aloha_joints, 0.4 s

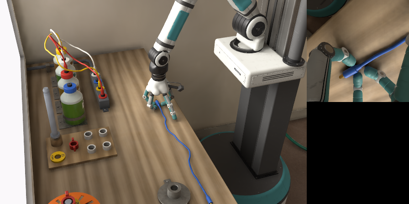R joints -8 30 122 0 27 9, 494 61 0, 1 0 -100, 100 -1 1, 23, tips 0 -20 133, 113 -36 129, 11 16 133, -12 16 132, -113 -37 129. Torso joints 640. Base. Camera 910 1335 998, -24 -77 -59, -95 30 0
[-0.139, 0.530, 2.126, -0.008, 0.479, 0.153, 0.15, 0.000, -0.020, 0.133, 0.113, -0.036, 0.129, 0.011, 0.016, 0.133, -0.012, 0.016, 0.132, -0.113, -0.037, 0.129, 0.640, 0.000, 0.000, 0.000]

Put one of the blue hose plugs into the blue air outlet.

[-0.139, 0.530, 2.126, -0.008, 0.479, 0.153, 0.06, 0.000, -0.011, 0.133, 0.112, -0.036, 0.129, 0.007, 0.010, 0.133, -0.007, 0.010, 0.133, -0.113, -0.037, 0.129, 0.640, 0.000, 0.000, 0.000]
